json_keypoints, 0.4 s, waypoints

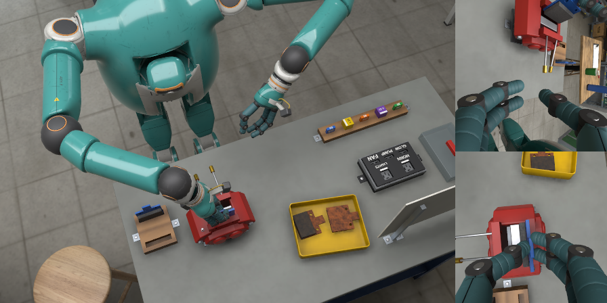R 568 9 1029, 6 36 -93, 100 -4 5, 0, tips 0 -8 145, 12 7 146, -12 7 146. L 371 162 1036, 26 -64 -72, 1 -74 67, 18, tips 0 18 145, 12 -17 146, -12 -17 147. Base. Camera 964 -56 2128, -45 11 -89, 33 94 -5
{"right": {"points": [560.2, -33.9, 1141.2, 557.5, 9.4, 1028.8, 577.5, 8.5, 1029.8], "thumb": [0.0, -7.8, 144.6], "index": [11.5, 7.3, 146.3], "middle": [-11.5, 7.4, 146.4]}, "left": {"points": [339.6, 239.5, 1122.3, 370.7, 148.1, 1048.5, 370.4, 176.4, 1023.1], "thumb": [0.0, 18.4, 145.3], "index": [11.5, -16.7, 146.3], "middle": [-11.5, -16.9, 146.7]}, "base": [0.0, 0.0, 0.000]}

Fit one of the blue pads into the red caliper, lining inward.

{"right": {"points": [558.9, -33.9, 1131.2, 556.5, 9.3, 1018.8, 576.4, 8.5, 1019.8], "thumb": [0.0, 24.2, 122.6], "index": [11.5, -19.2, 129.9], "middle": [-11.5, -21.5, 128.5]}, "left": {"points": [339.6, 239.4, 1122.2, 370.7, 147.8, 1048.7, 370.4, 176.5, 1022.9], "thumb": [0.0, 18.8, 145.8], "index": [11.5, -17.3, 146.4], "middle": [-11.5, -17.2, 146.8]}, "base": [-0.1, 0.0, 0.000]}
